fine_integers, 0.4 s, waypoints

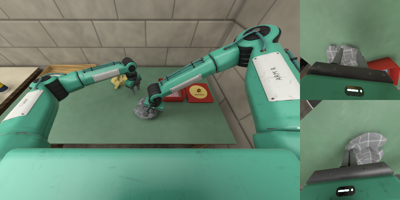R 440 -25 93, 5 0 -100, 34 94 1, 3. L 605 103 108, -7 -8 -99, 83 -56 -1, 44. Base. Head 0 54. Camera 129 1 665, 58 0 -82, 0 -100 0
43990,-2542,9324,5399,30487,60,280,60501,10297,10767,27307,14612,-1593,4409,0,0,0,22,9485

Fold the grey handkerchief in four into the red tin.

43084,-2598,9006,4267,30501,-14,541,59023,4291,8922,28297,12560,-1924,4409,2,12,0,30,9484
